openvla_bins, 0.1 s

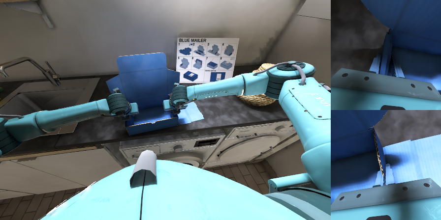R 36 2 628, -11 28 95, 98 -15 16, 3. L -191 23 593, -10 22 97, 98 -16 14, 27. Base. Head -8 47. Camera 479, 0 -68 -73

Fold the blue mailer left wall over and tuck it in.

128 128 128 128 128 128 1 126 129 128 128 128 128 29 128 128 128 128 128
